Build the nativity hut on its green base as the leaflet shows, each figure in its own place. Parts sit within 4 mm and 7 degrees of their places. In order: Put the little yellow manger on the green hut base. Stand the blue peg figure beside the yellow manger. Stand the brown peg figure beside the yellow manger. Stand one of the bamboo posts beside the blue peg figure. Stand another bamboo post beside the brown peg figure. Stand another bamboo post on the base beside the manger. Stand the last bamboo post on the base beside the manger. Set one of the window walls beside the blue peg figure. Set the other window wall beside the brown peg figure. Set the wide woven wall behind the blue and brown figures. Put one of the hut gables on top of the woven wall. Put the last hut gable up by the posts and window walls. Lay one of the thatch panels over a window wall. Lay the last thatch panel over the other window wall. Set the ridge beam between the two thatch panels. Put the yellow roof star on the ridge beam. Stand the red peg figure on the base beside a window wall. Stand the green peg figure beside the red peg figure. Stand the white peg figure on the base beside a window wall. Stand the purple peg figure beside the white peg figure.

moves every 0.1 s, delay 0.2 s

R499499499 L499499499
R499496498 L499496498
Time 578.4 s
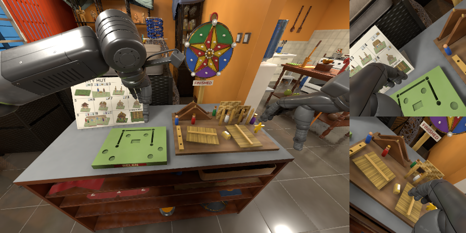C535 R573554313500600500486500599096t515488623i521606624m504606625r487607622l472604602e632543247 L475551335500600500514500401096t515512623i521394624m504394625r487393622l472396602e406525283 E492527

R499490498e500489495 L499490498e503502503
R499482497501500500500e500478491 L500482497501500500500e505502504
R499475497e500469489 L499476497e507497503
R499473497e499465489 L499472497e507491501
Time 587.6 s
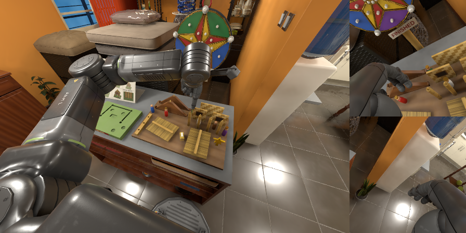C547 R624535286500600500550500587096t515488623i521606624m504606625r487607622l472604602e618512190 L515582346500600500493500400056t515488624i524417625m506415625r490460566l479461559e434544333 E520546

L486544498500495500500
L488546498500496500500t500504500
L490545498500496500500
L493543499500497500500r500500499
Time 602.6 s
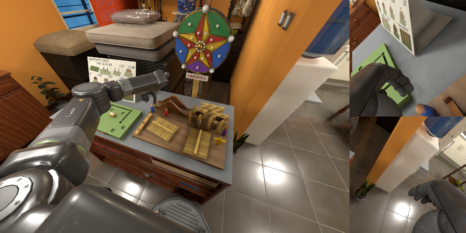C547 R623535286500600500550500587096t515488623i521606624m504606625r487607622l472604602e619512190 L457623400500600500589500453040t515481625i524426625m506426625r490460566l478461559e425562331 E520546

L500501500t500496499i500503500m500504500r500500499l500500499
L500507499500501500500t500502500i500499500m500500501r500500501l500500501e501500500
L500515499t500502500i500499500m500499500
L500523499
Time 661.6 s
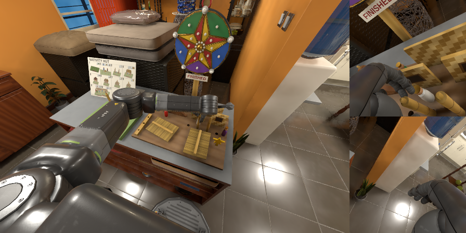C547 R623536286500600500550500587096t515488623i521606624m504606625r487607622l472604602e618512190 L533622363500600503503503400032t515477625i524430626m507430625r490460566l479461560e454569332 E520546

Lt500496500i500504500m500503500
Lt500494500i500506500m500505500
Lt500494500i500506500m500505500
Lt500495500i500506500m500505500
Lt500495500i500506500m500505500
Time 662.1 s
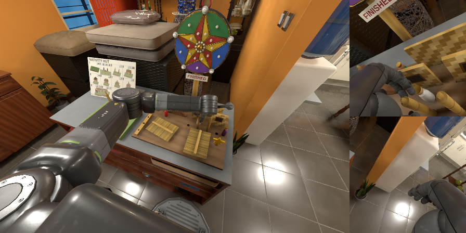C547 R623536286500600500550500587096t515488623i521606624m504606625r487607622l472604602e618512190 L532622363500600503503503400023t515472625i524435626m507433625r490460566l479461560e454569332 E520546

Lt500495500i500506500m500506500
Lt500495500i499507500m500506500
Lt500495500i499507500m500506500
Lt500498499i499503499m500501499
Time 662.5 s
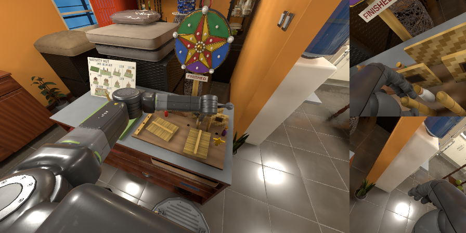C547 R623536286500600500550500587096t515488623i521606624m504606625r487607622l472604602e618512190 L532622363500600503503503400011t515467625i524441626m507440626r490460566l479461560e454569332 E520546

Lt501491497i499504498m499503498r500500499l500500499
Lt502484495i499507497m499505497r500500497l500500497
Lt502481493i498509496m499507496l501500497
L499498500t502483494i498510496r500500497
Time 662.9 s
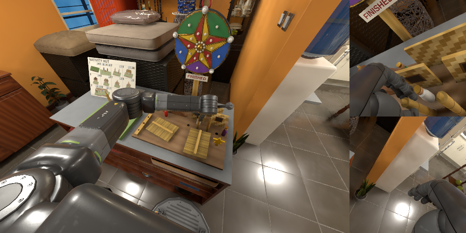C547 R623536286500600500550500587096t515488623i521606624m504606625r487607622l472604602e618512190 L532622363500600503503503400009t515466625i524443626m506442625r490460566l479461559e454569332 E520546

L499491500t502483494m500508496r500500497l501499498
L498483500l501500498
L492474501m500508497r500500497l500500498e494484504
L482471502
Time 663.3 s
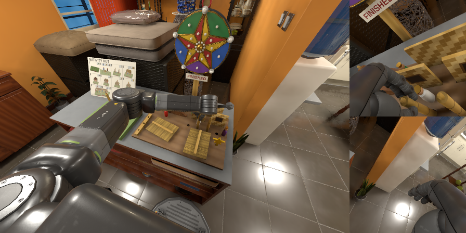C547 R623536286500600500550500587096t515488623i521606624m504606625r487607622l472604602e618512190 L532620363500600503503503400006t515464624i525444626m506442625r490460562l479460556e453568333 E520546

L464477505r500499497l500500498
L449488507
L441494508r500499498l500499498e445495496
L440496508e445494492
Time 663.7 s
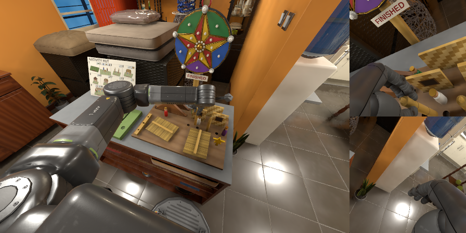C547 R623536286500600500550500587096t515488623i521606624m504606625r487607622l472604602e618512190 L522611365500600503503503400007t515464624i525444626m506442625r490460559l479460553e440562334 E520546

L441496508e445495488
L441496509r500499499l500499499e445495484
L441496509e449494481
L442496509e449494477
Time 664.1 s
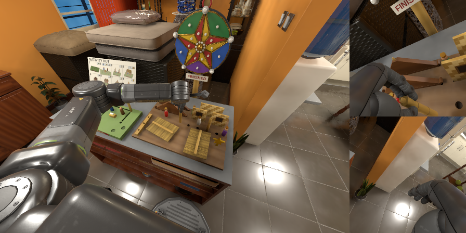C547 R623536286500600500550500587096t515488623i521606624m504606625r487607622l472604602e619512190 L499610368500600503503503400007t515464624i525444626m506442625r490459557l478459552e418560329 E520546

L442497508i497510496r500498499e452494474
L441496509
L442495509
L441496509
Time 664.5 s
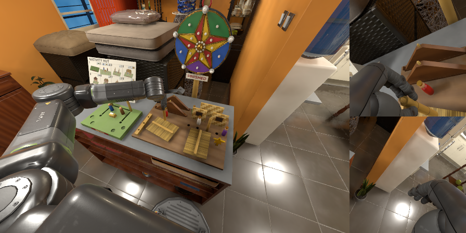C547 R623536286500600500550500587096t515488623i521606624m504606625r487607622l472604602e619512190 L475608372500600503503503400007t515464624i524444626m506442625r490457556l478459551e398558319 E520546

L442496508
L441497509
L441496509
L443496509
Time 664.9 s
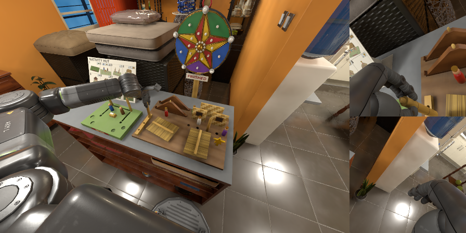C547 R623536286500600500550500587096t515488623i521606624m504606625r487607622l472604602e619512190 L451607375500600503503503400007t515465624i524444626m506442625r490457556l478459551e383556305 E520546

L443496509
L442496509
L442496509
L442496509
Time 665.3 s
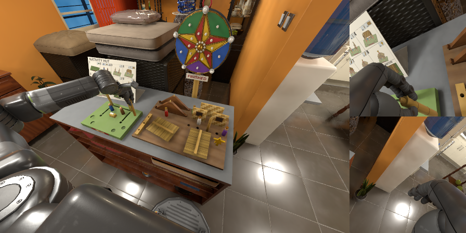C547 R623535286500600500550500587096t515488623i521606624m504606625r487607622l472604602e619512190 L428606379500600503503503400007t515465624i524444626m506442625r490457556l478459551e375553292 E520546

L442496509
L441496509
L443496509
L443496509
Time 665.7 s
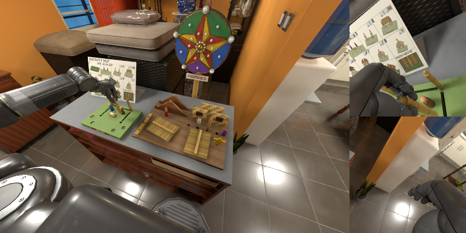C547 R623535286500600500550500587096t515488623i521606624m504606625r487607622l472604602e619512190 L404604383500600503503503400007t515465624i524444626m506442625r490457556l478459551e371552285 E520546

L443497509
L445501509
L457513507500500500500
L469525505
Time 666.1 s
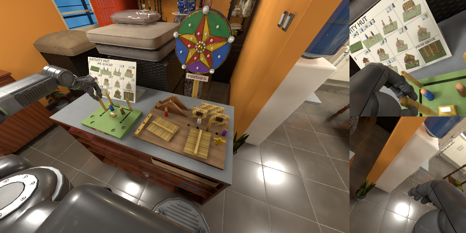C547 R623535286500600500550500587096t515488623i521606624m504606625r487607622l472604602e619512190 L380603386501600503503503400007t515465624i524444626m506442625r490457556l478459551e371551284 E520546

L483528503
L494523501
L501512500
hold
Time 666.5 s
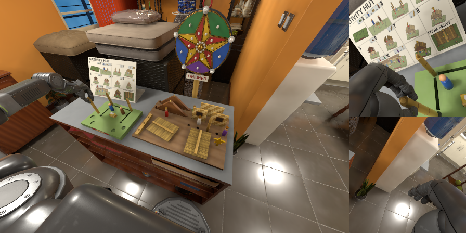C547 R623535286500600500550500587096t515488623i521606624m504606625r487607622l472604602e619512190 L368613388501600503503503400007t515465624i524444626m506442625r490457556l478459551e372553286 E520546

hold
L501499500
hold
L502500501
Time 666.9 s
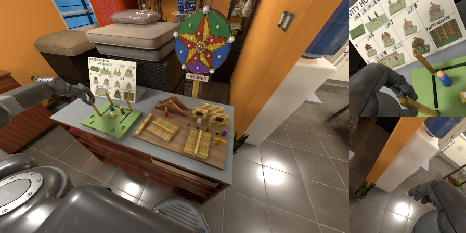C547 R623535286500600500550500587096t515488623i521606624m504606625r487607622l472604602e619512190 L368615388501600503503503400007t515465624i524444626m506442625r490457556l478459551e372553286 E520546

L503501501500500501500
L504501501
L505501500501500501500
L504501500
L502501500
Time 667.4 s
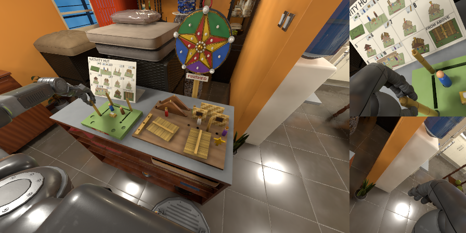C547 R623535286500600500550500587096t515488623i521606624m504606625r487607622l472604602e619512190 L369615388500600503504503400007t515465624i524444626m506442625r490457556l478459551e372553286 E520546

L501501501
L501501501
L500501501
L500501501
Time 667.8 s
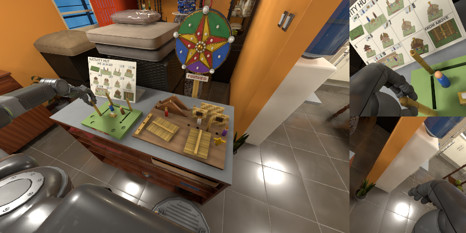C547 R623535286500600500550500587096t515488623i521606624m504606625r487607622l472604602e619512190 L370616388500600504503504400007t515465624i524444626m506442625r490457556l478459551e372553286 E520546

L501501501
L502502500
L501502500
L501503500
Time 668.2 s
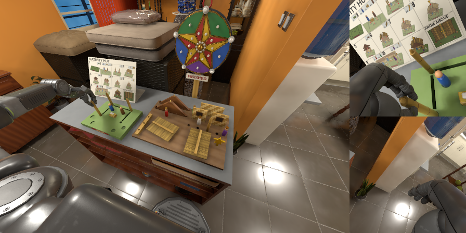C547 R623535286500600500550500587096t515488623i521606624m504606625r487607622l472604602e619512190 L369617388500600504503504400007t515465624i524444626m506442625r490457556l478459551e372553287 E520546

L501504500
L501505500
L501504500
L501504500t501484494
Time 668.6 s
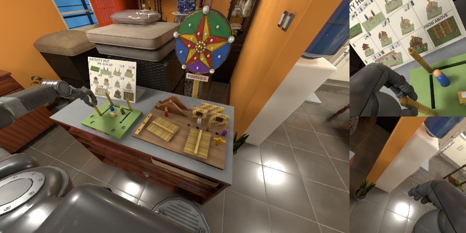C547 R623535286500600500550500587096t515488623i521606624m504606625r487607622l472604602e619512190 L369619388500600504503504400007t515465624i524444626m506442625r490457556l478459551e372554287 E520546

L501503500
L501503500
hold
hold
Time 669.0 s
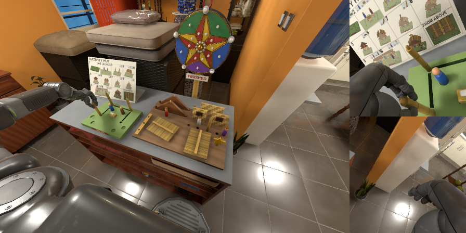C547 R623535286500600500550500587096t515488623i521606624m504606625r487607622l472604602e619512190 L369621388500600504503504400007t514465624i524444626m506442625r490457556l478459551e372554287 E520546

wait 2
Lt501488496i498508497m500507497
Lt500496499i499503499m500502499
Lt500501500i500499500m500499500
Lt500501500i500498500m500498500
Lt500501500i500498500m500498500
Lt500502500i500498500m500498500
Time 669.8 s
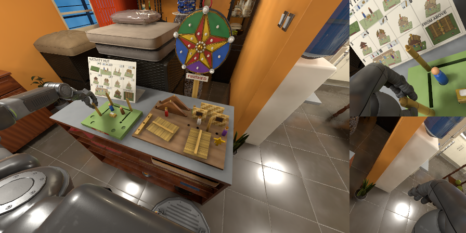C547 R623535286500600500550500587096t515488623i521606624m504606625r487607622l472604602e619512190 L369621388500600504503504400010t514467624i524442626m506440625r490457556l478459551e372554287 E520546

Lt500505500i500493500m500495500r500501501l500501501
Lt501510500i500488500m500490500r500501502
Lt501508500r500502506l501502505
Lr500501504l501501504
Lr500501507
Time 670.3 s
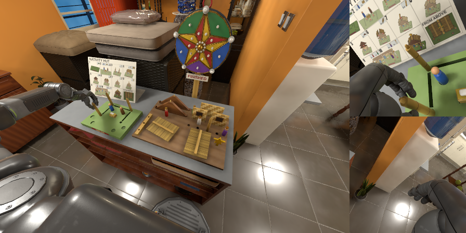C547 R623535286500600500550500587096t515488623i521606624m504606625r487607622l472604602e619512190 L369621388500600504503504400026t515474624i524433626m506432625r490458557l478460552e372554287 E520546

Ll501501503
L502498500r500501503
L503491500r500500502l500500502
L508484499l500500501
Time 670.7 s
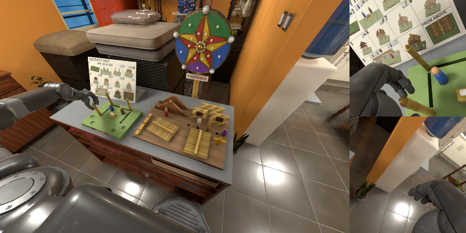C547 R623535286500600500550500587096t515488623i521606624m504606625r487607622l472604602e619512190 L369621388500600504503504400032t515477624i524429626m506429625r490459565l479461557e372554287 E520546

L524481496500498500500l500500501
L542484493500497500500l500500501
L554489491500497500500
L557494491500497500500
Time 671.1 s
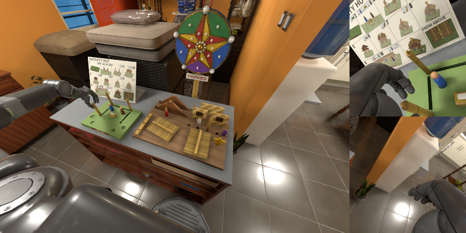C547 R623535286500600500550500587096t515488623i521606624m504606625r487607622l472604602e619512190 L376616387500600504505504400033t515477624i524429626m506429625r490459566l479461559e371552284 E520546

L559496491500497500500
L559496491499497500500
L560496491499497500500
L558496491500496500500
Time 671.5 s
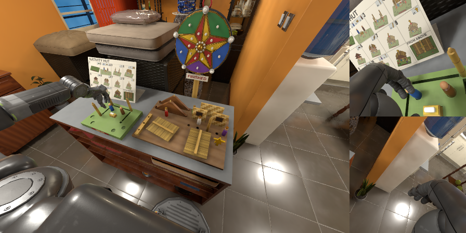C547 R623535286500600500550500587096t515488623i521606624m504606625r487607622l472604602e619512190 L399613383499600504509504401033t515477624i524429626m506429625r490459566l479461559e372553286 E520546

L558497490500496499500
L559496490500497499500
L559497490499497500500e518508529
L558496491499497500500e522508532
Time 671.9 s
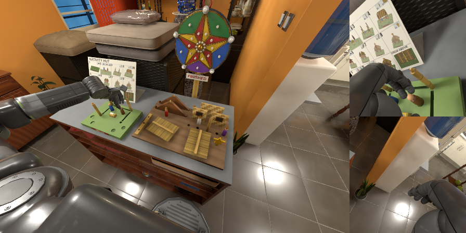C547 R623535286500600500550500587096t515488623i521606624m504606625r487607622l472604602e619512190 L422612379499600504514504401033t515477624i524429626m506429625r490459566l479461559e376556294 E520546

L558496491499497500500e526508534
L559497490499497500500e530510535
L558496490500497500500e534509535
L557496490500497500500
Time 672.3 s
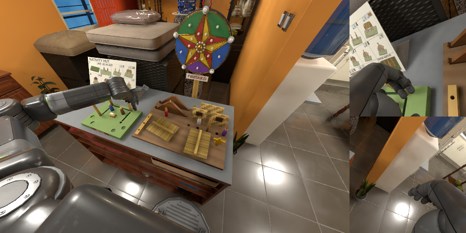C547 R623536286500600500550500587096t515488623i521606624m504606625r487607622l472604602e619512190 L446611375499600503519503402033t515477624i524429626m506429625r490459566l479461559e386560308 E520546

L558496490500497500500
L558496490500497500500
L557497490500497500500
L558496490500497499500e553504526
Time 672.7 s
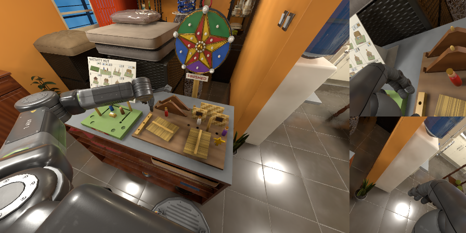C547 R623535286500600500550500587096t515488623i521606624m504606625r487607622l472604602e619512190 L470609371499600504523504403033t515477624i524429626m506429625r490459566l479461559e403563321 E520546

L557496491500496499500e554502522
L557496490500497500500e559500519
L557497490499497500500
L557496490500497500500
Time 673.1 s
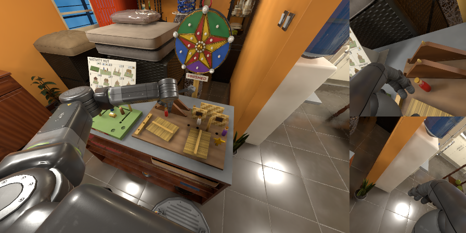C547 R623536286500600500550500587096t515488623i521606624m504606625r487607622l472604602e619512190 L494608367499600504528504404033t515477624i524429626m506429625r490459566l479461559e425565331 E520546

L557495489500497500500e560500505
L556496489500497500500e559489502
L556496490500497499500e559485498
L556496490500497499500e558481494
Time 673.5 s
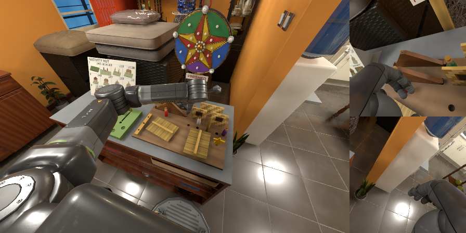C547 R623536286500600500550500587096t515488623i521606624m504606625r487607622l472604602e618512190 L517606362498600503532503405033t515477624i524429626m506429625r490459566l479461559e450564333 E520546

L553499490500497499500e556486490
L547504491500497500500e550493486
L530511494e533504488
L512514498501499499500
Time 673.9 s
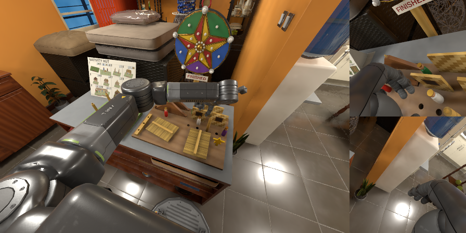C547 R623536286500600500550500587096t515488623i521606624m504606625r487607622l472604602e618512190 L540606359499600503536503407033t515477624i524429626m506429625r490459566l479461559e473558330 E520546

L500512500
hold
hold
L499499499
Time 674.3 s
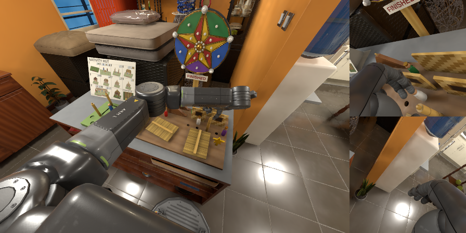C547 R623536286500600500550500587096t515488623i521606624m504606625r487607622l472604602e618512190 L546611358499600503538503407033t515477624i524429626m506429625r490459566l479461559e476561328 E520546

hold
hold
L499505499500501501500
L500511499
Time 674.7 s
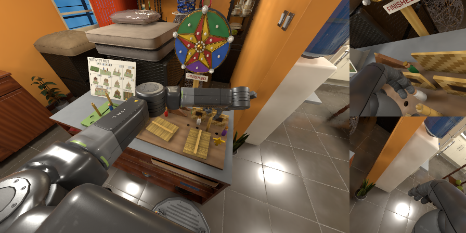C547 R623536286500600500550500587096t515488623i521606624m504606625r487607622l472604602e618512190 L546611358499600503538503407033t515477624i524429626m506429625r490459566l479461559e476561328 E520546

L500519499
L500522500
L500521500
L499515500
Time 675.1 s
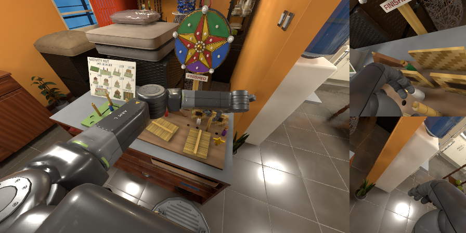C547 R623536286500600500550500587096t515488623i521606624m504606625r487607622l472604602e618512190 L546617357498600503537504407033t515477624i524429626m506429625r490459566l479461559e477565327 E520546

L499508499
L499502499500500500500
hold
hold
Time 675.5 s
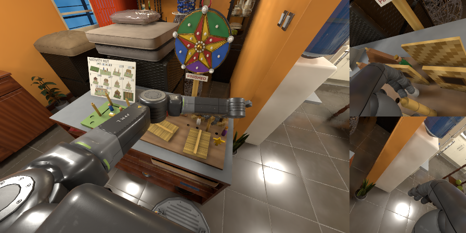C547 R623536286500600500550500587096t515488623i521606624m504606625r487607622l472604602e618512190 L546622358498600503537504407033t515477624i524429626m506429625r490459566l479461559e478567326 E520546

Lt500495500i500506500m500505500
hold
Lt500495500i500507500m500505500
Lt500496500i500506500m500505500
Lt500496500i500506500m500505500
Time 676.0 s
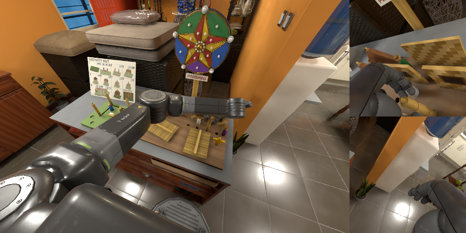C547 R623536286500600500550500587096t515488623i521606624m504606625r487607622l472604602e618512190 L546622357498600503537504407024t515473624i524435626m506434625r490459566l479461559e478567326 E520546

Lt500496500i499507500m500505500
Lt500496500i499507500m500505500
Lt500496500i500507499m500505500
Lt500501500i500503499m500505500
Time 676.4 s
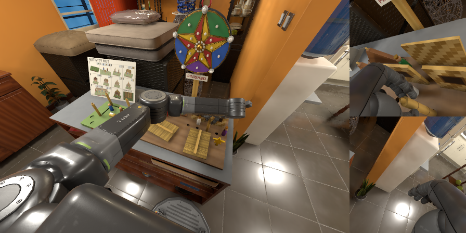C547 R623536286500600500550500587096t515488623i521606624m504606625r487607622l472604602e618512190 L546622357498600503537504407012t515468624i524442626m506440625r490459566l479461559e478567326 E520546

Lt501494498i499504498m500502498r500500499
Lt501486496i498505498m500504497r500500497l500499498
Ll501500497
L499496500r500500497l501499497
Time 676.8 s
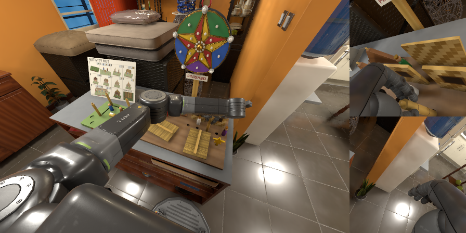C547 R623536286500600500550500587096t515488623i521606624m504606625r487607622l472604602e618512190 L546622357498600503537504407009t515468624i524446625m506442625r490459566l479461559e478567326 E520546

L499489500i499506498m500505498r499500497l501499498
L497478500l500500498
L495468500t501488496m500506497r500500497l500500498e496480505
L484463501500499500500l500500498
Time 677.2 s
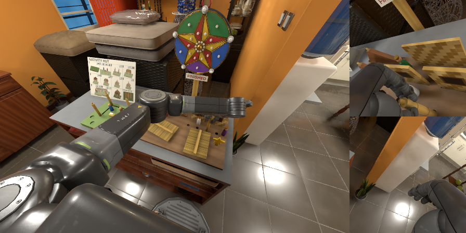C547 R623536286500600500550500587096t515488623i521606624m504606625r487607622l472604602e618512190 L546620358498600503537504407008t515466624i524445626m506442625r490459562l479460556e477566327 E520546

L469465503500498500500r500499497l500499498e474477512
L454474505500496500500t501487496i498507498l500499498e460471514
L445487506500496500500t502486495i498508497m499507497r500499498l500499498e454471513
L441498505500496500500t502485495m499508497r500499498e450475510
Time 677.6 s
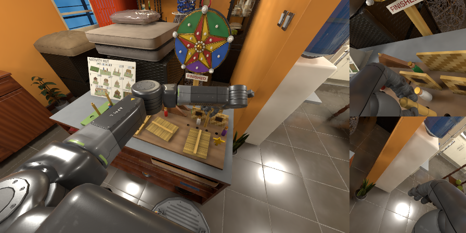C547 R623536286500600500550500587096t515488623i521606624m504606625r487607622l472604602e618512190 L538607359498600503539504408007t515466624i524445626m506442625r490459559l479460553e467556332 E520546

L441502505499496500500l500499499e450484506
L442501506499495500500r499499499
L442500506499495500500
L441502506500496500500
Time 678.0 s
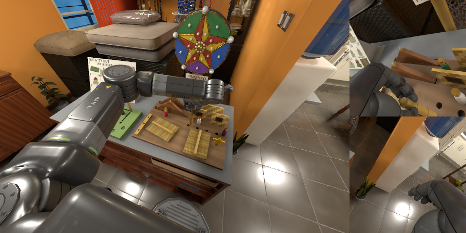C547 R623536286500600500550500587096t515488623i521606624m504606625r487607622l472604602e618512190 L515606361498600503544504410007t515466624i524446625m505442625r490458557l478458551e446549335 E520546

L442501506500496500500e449499493
L442501506500496500500e449497489
L442501506500496500500e449498485
L442499506500496500500e452498482
